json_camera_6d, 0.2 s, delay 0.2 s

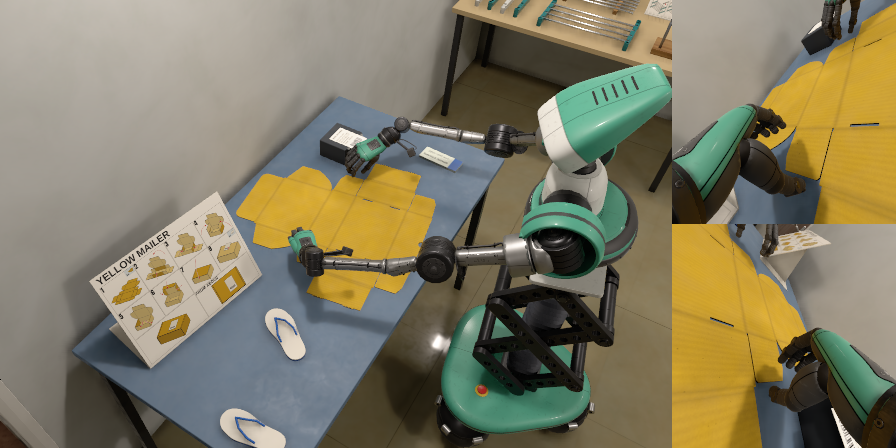R 79 -183 2091, -38 61 70, -77 21 -60, 35, tips 15 22 125, 21 72 125, 4 72 125, -12 72 122, -28 74 109. L -88 83 1834, -9 39 92, 26 90 -36, 80, tips 15 1 124, 21 -94 126, 4 -94 125, -12 -95 122, -28 -95 107. Base. Camera 1462, 0 -67 -74
{"right": {"position": [0.079, -0.183, 2.091], "rotation": [0.514, 0.764, -0.391, -0.770, 0.209, -0.603], "gripper": 0.035, "thumb": [0.015, 0.022, 0.125], "index": [0.021, 0.072, 0.125], "middle": [0.004, 0.072, 0.125], "ring": [-0.012, 0.072, 0.122], "little": [-0.028, 0.074, 0.109]}, "left": {"position": [-0.088, 0.083, 1.834], "rotation": [0.961, -0.205, 0.185, 0.260, 0.897, -0.358], "gripper": 0.080, "thumb": [0.015, 0.001, 0.124], "index": [0.021, -0.094, 0.126], "middle": [0.004, -0.094, 0.125], "ring": [-0.012, -0.095, 0.122], "little": [-0.028, -0.095, 0.107]}, "base": [0.000, 0.000, 0.000]}

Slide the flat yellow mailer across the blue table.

{"right": {"position": [0.078, -0.180, 2.094], "rotation": [0.512, 0.763, -0.393, -0.772, 0.210, -0.599], "gripper": 0.035, "thumb": [0.015, 0.021, 0.124], "index": [0.021, 0.071, 0.126], "middle": [0.004, 0.072, 0.125], "ring": [-0.012, 0.072, 0.122], "little": [-0.027, 0.074, 0.109]}, "left": {"position": [-0.091, 0.090, 1.837], "rotation": [0.949, -0.210, 0.237, 0.285, 0.891, -0.352], "gripper": 0.079, "thumb": [0.015, 0.000, 0.125], "index": [0.021, -0.094, 0.126], "middle": [0.004, -0.094, 0.125], "ring": [-0.012, -0.095, 0.122], "little": [-0.028, -0.096, 0.107]}, "base": [0.000, 0.000, 0.000]}
